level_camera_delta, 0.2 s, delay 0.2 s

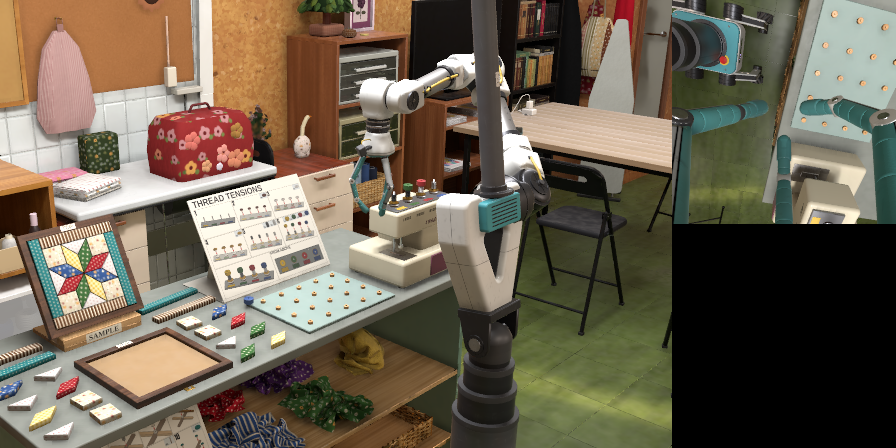R 109 648 2033, 1 100 1, -48 0 88, 37, tips 0 -25 200, 21 13 199, -21 12 199. Base. Camera 1717, 0 32 95, 100 -1 0

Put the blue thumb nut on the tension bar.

R495500487499495500499i500500500m500500500 B500500500
